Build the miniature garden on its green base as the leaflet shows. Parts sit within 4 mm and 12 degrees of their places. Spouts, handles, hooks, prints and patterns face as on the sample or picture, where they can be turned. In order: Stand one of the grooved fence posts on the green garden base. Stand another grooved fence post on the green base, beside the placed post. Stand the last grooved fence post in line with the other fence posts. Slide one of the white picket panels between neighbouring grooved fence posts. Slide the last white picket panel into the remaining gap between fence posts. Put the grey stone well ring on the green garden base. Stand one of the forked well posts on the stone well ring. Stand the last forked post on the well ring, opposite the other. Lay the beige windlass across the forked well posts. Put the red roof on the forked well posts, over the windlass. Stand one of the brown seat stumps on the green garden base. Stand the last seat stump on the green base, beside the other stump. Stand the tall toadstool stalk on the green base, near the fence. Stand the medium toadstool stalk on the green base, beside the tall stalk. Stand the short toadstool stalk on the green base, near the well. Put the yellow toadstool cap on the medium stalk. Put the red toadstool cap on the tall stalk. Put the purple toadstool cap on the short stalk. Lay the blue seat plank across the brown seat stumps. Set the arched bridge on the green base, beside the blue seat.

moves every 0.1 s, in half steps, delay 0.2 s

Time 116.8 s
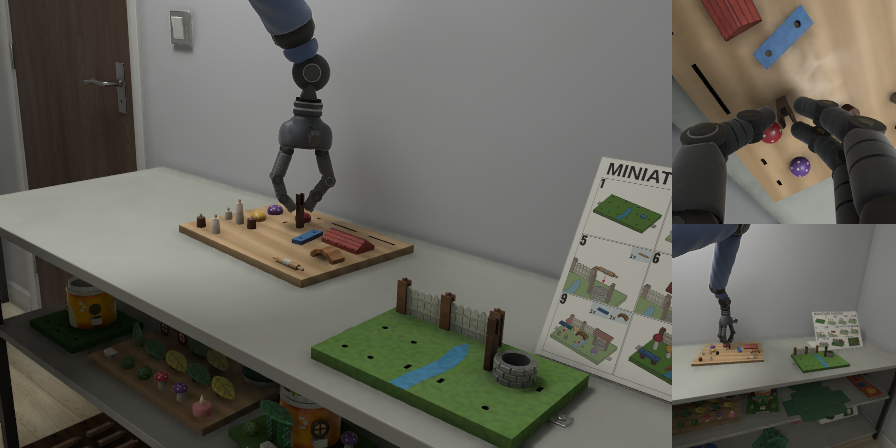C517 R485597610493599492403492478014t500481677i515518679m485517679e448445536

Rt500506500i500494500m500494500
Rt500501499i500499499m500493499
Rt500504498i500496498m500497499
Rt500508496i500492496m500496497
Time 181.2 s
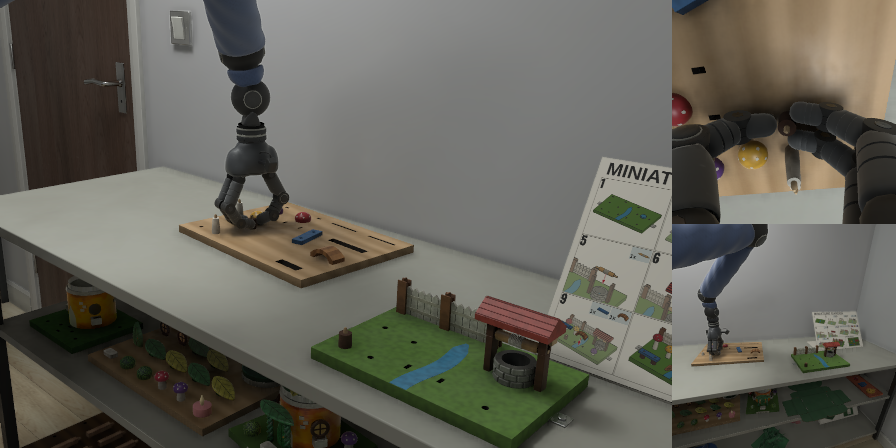C517 R461609605502600499417501445009t500482659i515514660m485514660e453455520

Rt500503497i500497497m500497498
Rt500505495i500495496m500496496
Rt500506496m500495497
R498490499t500507497i500494497m500494497
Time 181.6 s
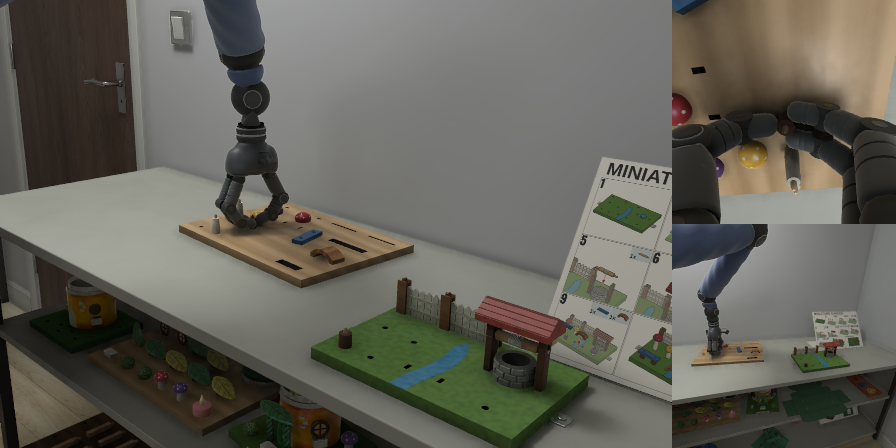C517 R461609605502600499417501445007t500483658i515512660m485513660e453456520

R498482499t500506498i500494498
R497474501
R497472501
R497474501m500494497
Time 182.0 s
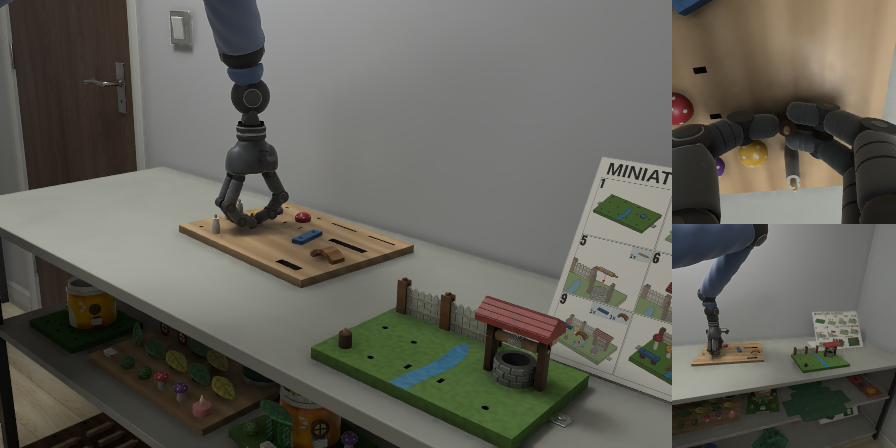C517 R461608605502600499417501445005t500485658i515512660m485512660e453454519

R498478499
R498486499
hold
hold
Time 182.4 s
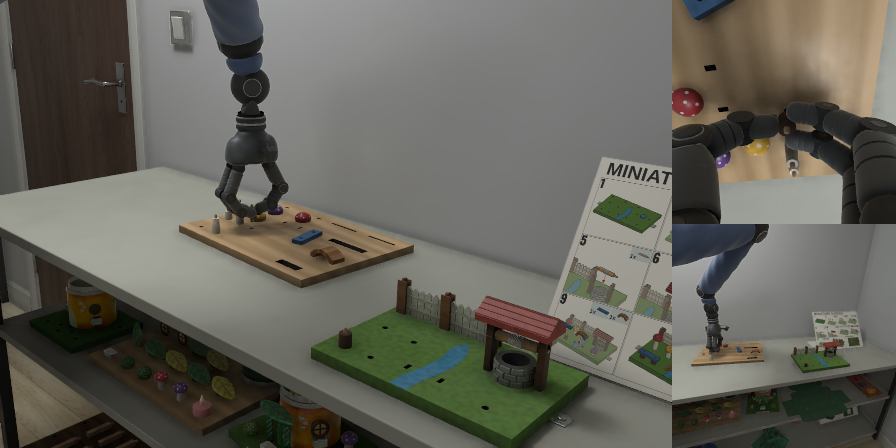C517 R461603605502600499417501445005t500485658i515511660m485512660e452452518

R502488488
R507480474
R514478455
R523480439500502500500
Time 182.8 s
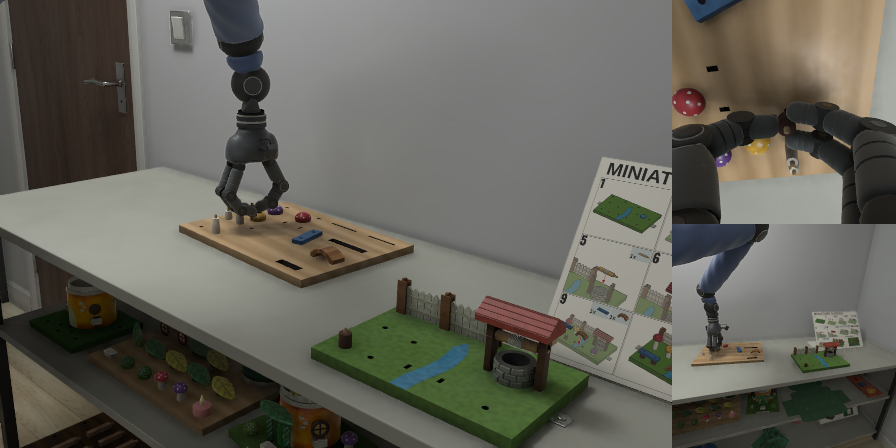C517 R462602604502600499417501445005t500485658i515511660m485512660e451452514

R529484424e485494437
R533488413e474472449
R534488407498502499500e472476443
R535488405e476492436
